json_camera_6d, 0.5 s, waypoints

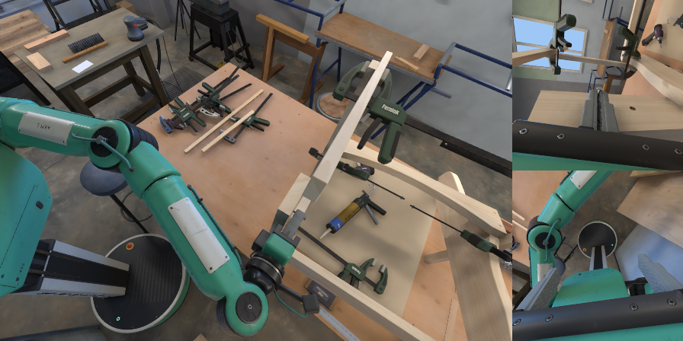R -254 -19 155, -5 50 87, 11 86 -49, 110. L 90 101 489, 54 -57 62, -17 65 74, 3. Camera 1092, 5 -50 -86
{"right": {"position": [-0.254, -0.019, 0.155], "rotation": [0.993, -0.068, 0.096, 0.107, 0.864, -0.491], "gripper": 0.110}, "left": {"position": [0.090, 0.101, 0.489], "rotation": [0.823, 0.507, -0.254, -0.171, 0.649, 0.741], "gripper": 0.003}}

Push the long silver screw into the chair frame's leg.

{"right": {"position": [-0.254, -0.019, 0.154], "rotation": [0.993, -0.069, 0.096, 0.107, 0.864, -0.492], "gripper": 0.110}, "left": {"position": [0.085, 0.099, 0.491], "rotation": [0.842, 0.485, -0.236, -0.167, 0.651, 0.741], "gripper": 0.000}}
